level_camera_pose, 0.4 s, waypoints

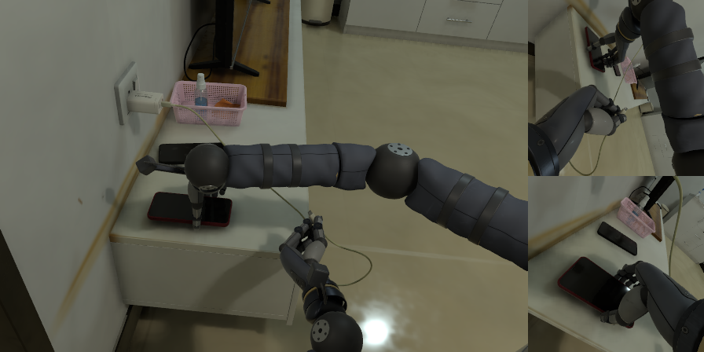R -83 595 633, -6 100 3, -1 -3 100, 72, tips 16 3 125, 21 90 125, 4 90 125, -13 89 121, -28 87 109. L 141 529 534, 44 -11 89, 83 -32 -45, 0, tips 25 -43 123, 21 -56 127, 4 -46 123, -11 -42 118, -27 -49 109. Camera 983, 5 62 78, 100 -9 0
R479649408494600503499497600072t500500500i500500500m500500500r500500500l500500500 L535632383544489589583468455000t500500500i500500500m500500500r500500500l500500500

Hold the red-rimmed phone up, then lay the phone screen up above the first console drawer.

R483636406475596508511494599057t502559482i500467495m500482497r500492500 L529631390545492589585472455000t499454465i497535481m501510493r499501500l500500499
